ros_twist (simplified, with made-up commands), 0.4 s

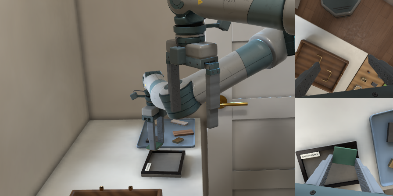R 378 -600 69, 0 -1 -100, -85 -52 0, 59. L 601 -43 398, 0 0 -100, 0 100 0, 128. Base. Camera 1104 654 706, -46 -84 -29, -86 50 -7

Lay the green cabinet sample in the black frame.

right_twist: {linear: {x: 0.081, y: 0.154, z: -0.028}, angular: {x: 0.00, y: -0.02, z: 0.53}}
right_gripper: {position: 0.051}
left_twist: {linear: {x: 0.000, y: 0.001, z: 0.000}, angular: {x: 0.00, y: 0.00, z: 0.00}}
left_gripper: {position: 0.128}
cmd_vel: {linear: {x: 0.000, y: 0.000}, angular: {z: 0.000}}
